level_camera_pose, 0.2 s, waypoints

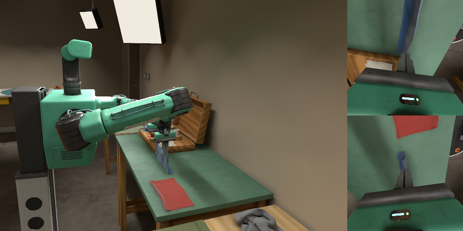R -26 535 1329, 7 100 2, -94 8 -32, 2. L -83 535 1508, 7 100 2, -94 7 -33, 2. Base. Camera 648, 1 24 97, 100 -3 0
R493634582507600502406508468002 L479634627507600502406507467002 B500500500

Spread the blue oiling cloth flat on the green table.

R490637581512599504406512468004 L475637625511599504406511467004
